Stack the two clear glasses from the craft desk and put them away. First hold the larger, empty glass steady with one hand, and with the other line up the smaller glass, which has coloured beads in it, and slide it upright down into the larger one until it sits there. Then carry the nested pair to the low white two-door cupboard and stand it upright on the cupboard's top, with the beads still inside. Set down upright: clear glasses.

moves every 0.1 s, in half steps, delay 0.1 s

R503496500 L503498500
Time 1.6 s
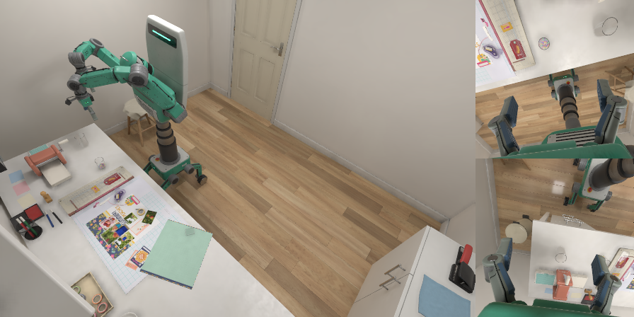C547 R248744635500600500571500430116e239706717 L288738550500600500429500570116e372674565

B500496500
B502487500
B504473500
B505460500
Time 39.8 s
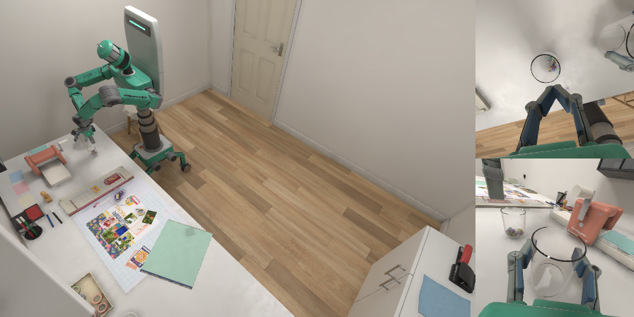C547 R225822580509518402400500491063e179777697 L259810563500600500434500575000e326704555

L492500486499540501500e501524483
L492500486499540501500e501524483
L494498484500540500500e501526483
L494498484500540500500e501524486
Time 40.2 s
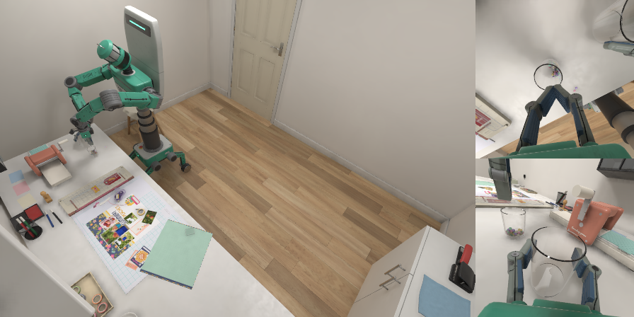C547 R225822580509518402400500491063e179777697 L257810559500600500462500592000e327708552

L493498487500538500500e502522487
L495498488500532500500
L498496491499520501500
hold
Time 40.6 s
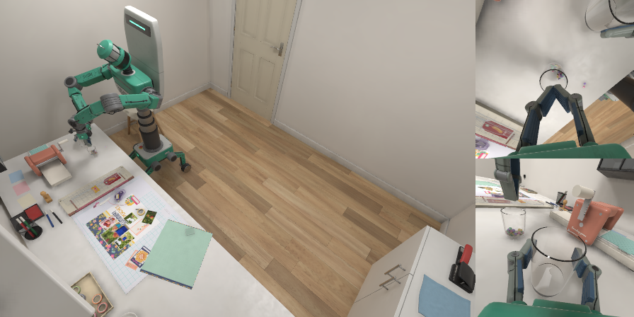C547 R225822580509518402400500491063e179777697 L255810556500600500487500599000e328712549

hold
hold
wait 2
L501498504
hold
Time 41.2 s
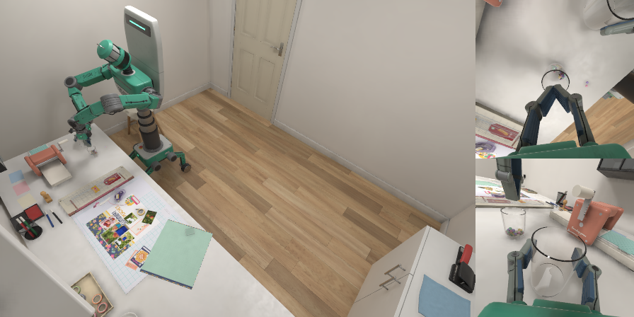C547 R225822580509518402400500491063e179777698 L255810555500600500491500600000e328712549

hold
hold
L501514501
L501530501
L501532501
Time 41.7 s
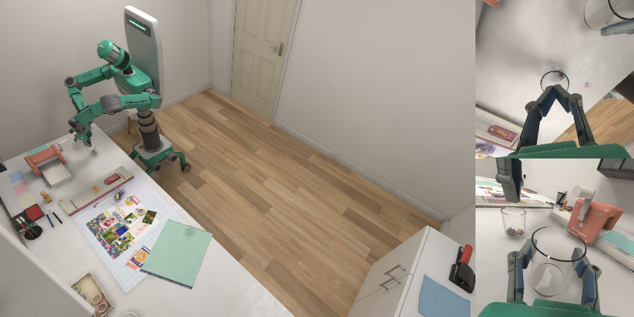C547 R225822580509518402400500491063e179777698 L255811556499600500491500600000e328712549

L501522501
L501518501
L501518501500500500535
L501510501
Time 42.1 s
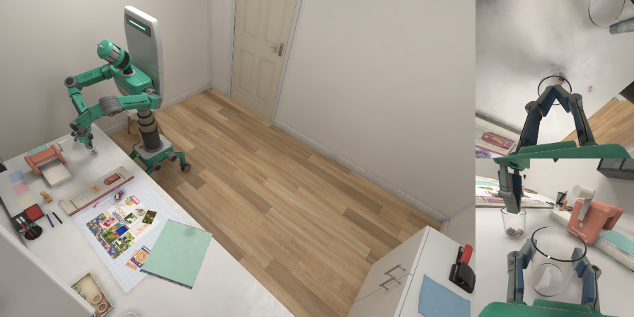C547 R225822580509518402400500491063e179777698 L255818556500600500491500600000e325715549

hold
hold
hold
hold
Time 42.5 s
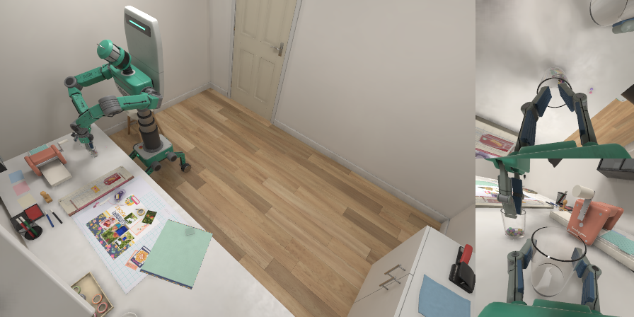C547 R225822580509518402400500491063e179777698 L255819556500600500491500600020e325716549

hold
hold
hold
L501502501
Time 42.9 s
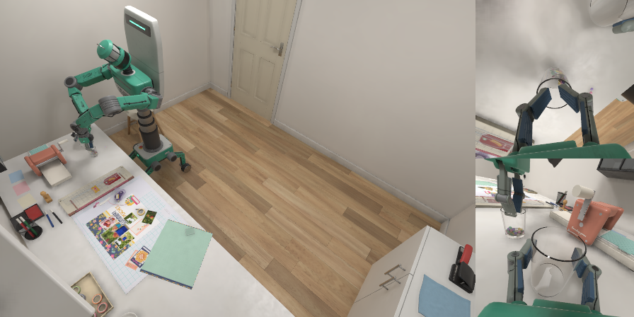C547 R225822580509518402400500491063e179777698 L255819556500600500491500600026e325716549

L501506501
hold
L503500500500500500497
L503494500
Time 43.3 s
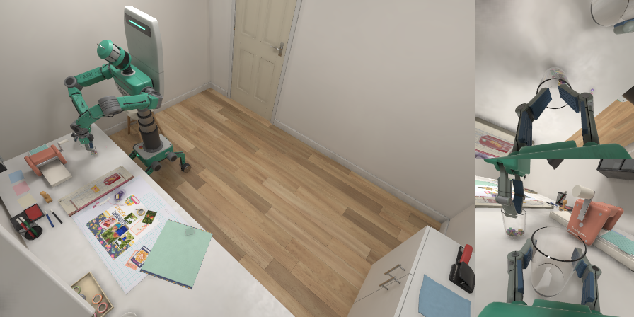C547 R225822580509518402400500491063e179777697 L255820556500600500491500600026e324716549

L503484500
L501476501e506500497
L503476503
L503484503
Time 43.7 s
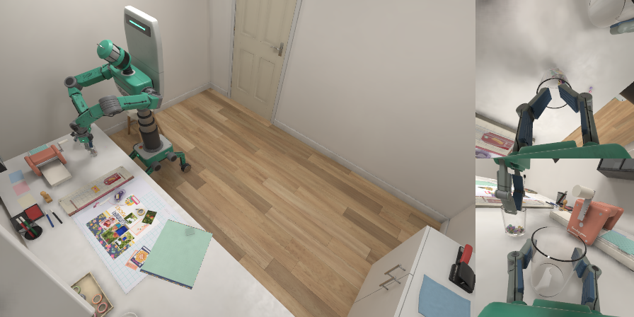C547 R225822580509518402400500491063e179777698 L255817556500600500491500600025e325715549

hold
hold
hold
L501476501
L501452501
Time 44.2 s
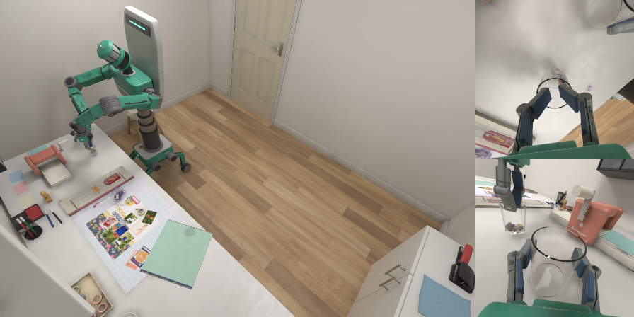C547 R225822580509518402400500491063e179777698 L255816556500600500491500600025e326715549

L501434501
L500430503
L494430508501500499500e508482506
L487434515e500486508
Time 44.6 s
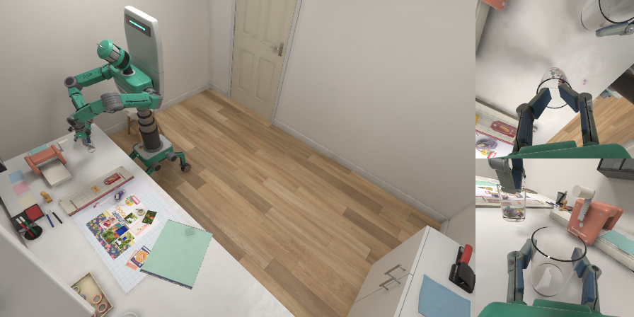C547 R225822580509518402400500491063e179777698 L255805556500600500491500600025e329709550

L473442524e482488516
L463452534e468490524
L453468543e455498528
L448482547e446506527
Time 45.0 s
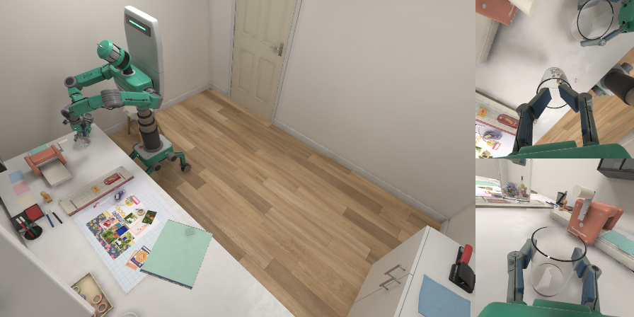C547 R225822579509518402400500491063e179777697 L250794560500600501491499600025e328705554

L445492550e442512529
L447496549e444514530
L448498550e443516533
L448496547e446518533
